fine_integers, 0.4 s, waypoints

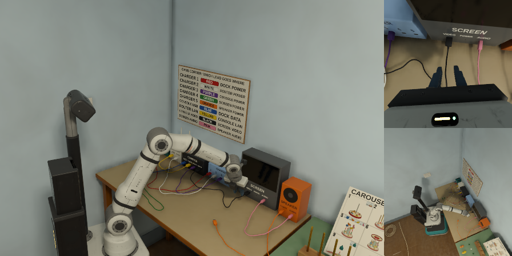R 662 -75 84, 40 20 -89, 45 -89 1, 29. Base. Camera -265 -1194 970, 46 81 -36, 87 -49 3
66195,-7476,8432,-28834,-6877,-6814,2872,0,0,0

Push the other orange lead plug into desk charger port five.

54475,-12872,8231,-25914,-12727,-6211,2872,-4,1,-2
